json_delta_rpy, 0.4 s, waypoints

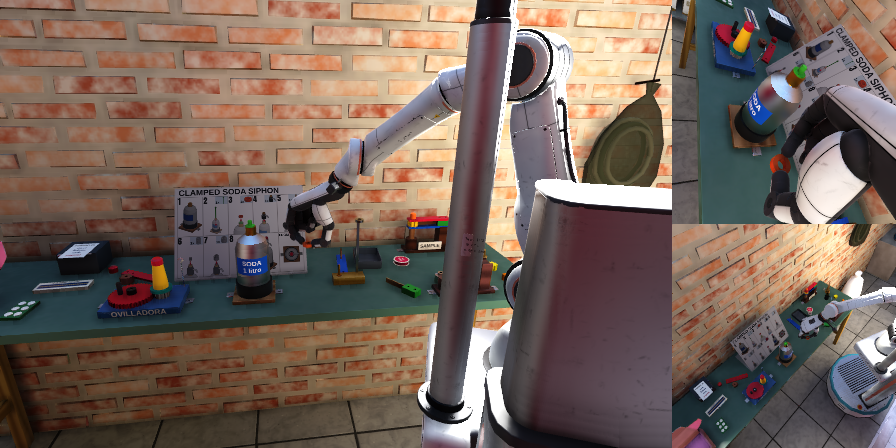R 336 527 176, 1 4 -100, 24 97 4, 10, tips 24 42 155, 25 85 157, 9 62 100, -14 58 89, -30 56 81. Base. Camera -590 208 586, 91 24 -33, 25 -97 1

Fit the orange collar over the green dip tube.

{"arm": {"position": {"x": 2.2, "y": 141.2, "z": 83.1}, "rotation": {"roll": 0.6, "pitch": -0.1, "yaw": 1.4}, "grip": 0.05, "thumb": {"thumb_x": 0.1, "thumb_y": 2.4, "thumb_z": -0.8}, "index": {"index_x": 0.0, "index_y": -2.7, "index_z": -1.0}, "middle": {"middle_x": -0.1, "middle_y": 0.2, "middle_z": 0.5}, "ring": {"ring_x": -0.1, "ring_y": 0.1, "ring_z": 0.5}, "little": {"little_x": 0.3, "little_y": -0.1, "little_z": -0.2}}}
